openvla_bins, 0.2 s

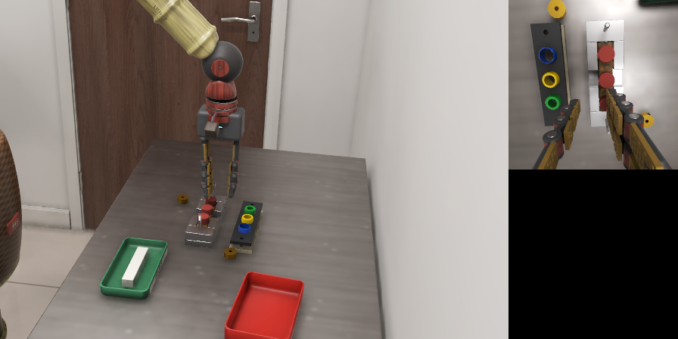R -74 37 1405, -4 90 44, -99 -10 11, 36. Camera 747, 5 -89 -45

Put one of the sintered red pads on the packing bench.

118 126 135 128 128 128 68
